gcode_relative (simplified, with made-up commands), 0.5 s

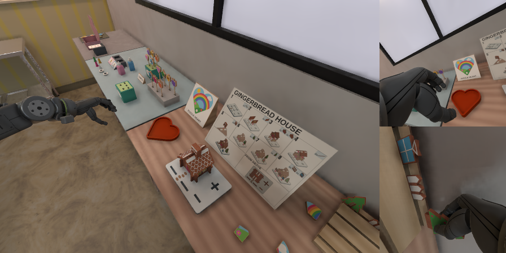R 181 -789 74, -49 -41 -77, 73 -67 -12, 3, tips 13 30 105, 18 46 106, 3 44 104, -10 41 103, -23 41 92. L 541 340 301, 22 -38 -90, -91 25 -32, 45, tips 12 -10 104, 18 -68 106, 4 -68 105, -10 -69 102, -23 -70 92. Base. Camera 132 6 703, 69 6 -72, 9 -100 0

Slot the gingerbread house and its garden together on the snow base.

T1 G91 G1 X13.5 Y38.2 Z10.3 A6.1 B2.3 C7.8 S0.0
